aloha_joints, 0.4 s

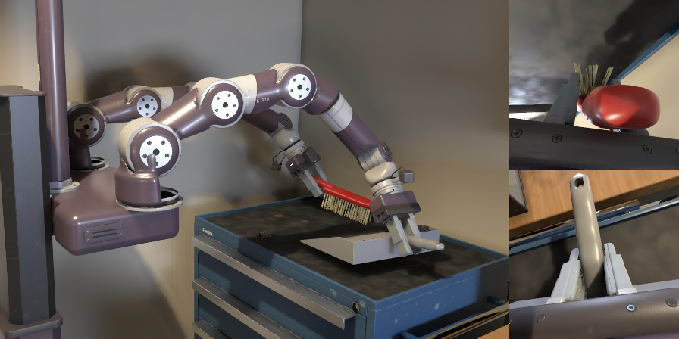R joints 13 58 8 67 131 -55 117, 544 -444 1024, -9 -62 -78, -99 13 2, 26. L joints -5 74 1 40 41 46 -99, 713 23 1034, 34 -51 -79, 94 23 26, 36. Torso joints 822. Camera -420 -1194 1435, 58 79 -21, 81 -59 2
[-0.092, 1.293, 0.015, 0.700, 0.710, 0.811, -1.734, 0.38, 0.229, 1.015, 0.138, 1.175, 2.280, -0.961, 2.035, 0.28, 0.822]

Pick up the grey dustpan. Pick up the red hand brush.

[-0.090, 1.273, 0.022, 0.716, 0.718, 0.812, -1.741, 0.00, 0.231, 1.001, 0.135, 1.183, 2.292, -0.965, 2.022, 0.00, 0.822]
